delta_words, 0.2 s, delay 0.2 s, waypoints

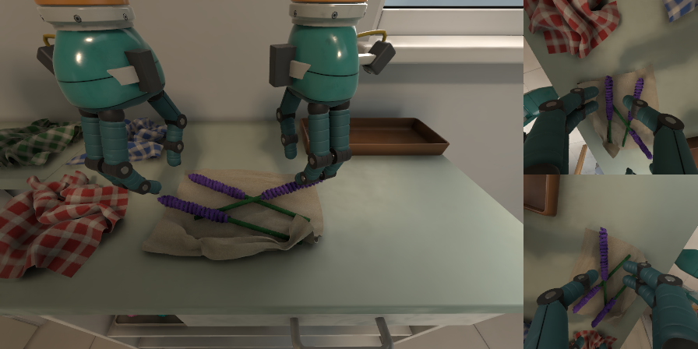R 52 162 208, 0 100 1, 36 1 -93, 34, tips 0 -26 145, 12 25 147, -12 24 147. L -132 163 195, 0 100 -1, 34 1 94, 34, tips 0 26 145, 12 -25 147, -12 -25 147. Base. Head 0 42. Camera 1050, 0 67 74, 100 0 0

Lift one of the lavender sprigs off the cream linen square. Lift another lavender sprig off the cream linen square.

R left 5 down 35 away 10 cw 1 open 1t500500500i500500500m500499500 L right 5 down 35 near 5 tipaway 0 close 1t500500500i500500500m500502500 B500500500
